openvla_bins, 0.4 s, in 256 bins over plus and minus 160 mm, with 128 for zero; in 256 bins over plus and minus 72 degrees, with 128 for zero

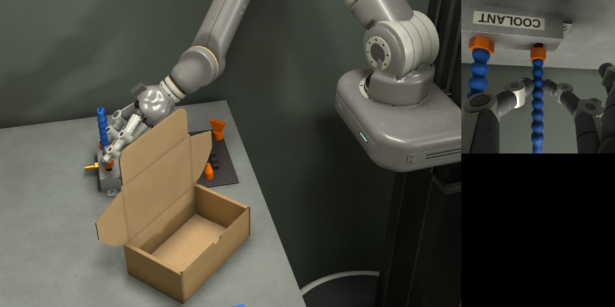R -275 -24 1593, -76 63 13, 31 54 -78, 10, tips 0 -18 175, 30 94 177, 0 15 178, -30 94 177. Base. Camera 1040, -2 -80 -60

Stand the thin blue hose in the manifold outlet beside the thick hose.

128 131 131 128 128 128 0 128 128 128 128 128 128 128 128 127 128 128 128 128 128 128
